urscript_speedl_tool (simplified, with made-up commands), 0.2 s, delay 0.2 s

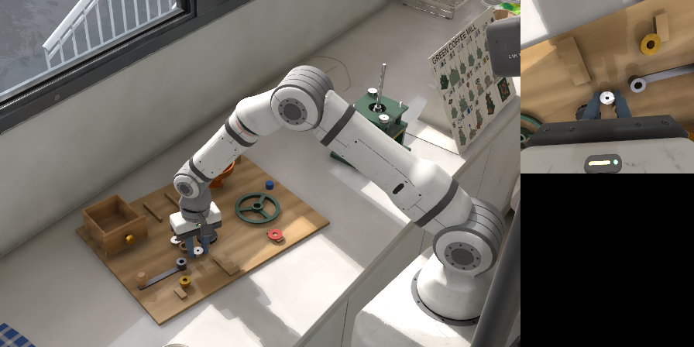R -128 1209 1176, 1 100 0, -89 1 -45, 25. Base. Camera 1233, 1 64 77, 100 -2 0

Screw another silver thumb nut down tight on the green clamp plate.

speedl(in_tool([-0.002, 0.000, -0.030, 0.00, 0.00, 0.00]), a=5)
rq_move(255)
set_base([0.000, 0.000, 0.00])
